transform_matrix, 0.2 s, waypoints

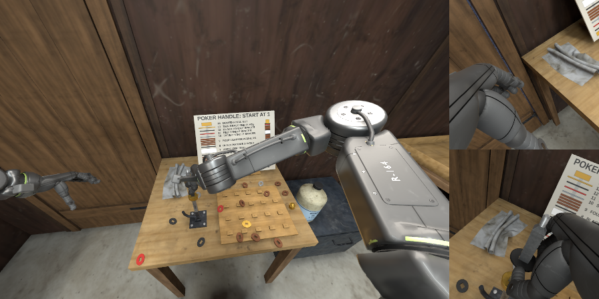R 463 30 221, 4 40 -92, 100 -6 2, 12, tips 15 22 91, 15 55 91, 5 38 53, -8 35 47, -18 35 43. L 521 371 202, -9 -33 -94, -97 26 0, 81, tips 13 10 103, 18 -89 104, 3 -90 105, -11 -90 102, -24 -88 86. Base. Camera 138 -16 621, 76 -16 -62, -21 -98 0
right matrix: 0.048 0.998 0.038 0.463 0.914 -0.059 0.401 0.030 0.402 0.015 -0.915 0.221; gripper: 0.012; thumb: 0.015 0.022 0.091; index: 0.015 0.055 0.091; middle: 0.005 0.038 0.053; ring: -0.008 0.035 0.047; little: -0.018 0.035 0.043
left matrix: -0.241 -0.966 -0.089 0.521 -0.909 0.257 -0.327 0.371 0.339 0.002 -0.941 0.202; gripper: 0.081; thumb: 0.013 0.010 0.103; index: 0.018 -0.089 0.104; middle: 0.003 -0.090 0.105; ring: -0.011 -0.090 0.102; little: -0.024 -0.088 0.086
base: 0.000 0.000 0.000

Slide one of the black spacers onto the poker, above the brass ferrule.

right matrix: 0.046 0.998 0.042 0.463 0.904 -0.060 0.423 0.030 0.425 0.018 -0.905 0.181; gripper: 0.000; thumb: 0.015 0.027 0.089; index: 0.016 0.049 0.089; middle: 0.006 0.038 0.053; ring: -0.009 0.034 0.048
left matrix: -0.241 -0.966 -0.089 0.521 -0.909 0.257 -0.327 0.370 0.339 0.002 -0.941 0.202
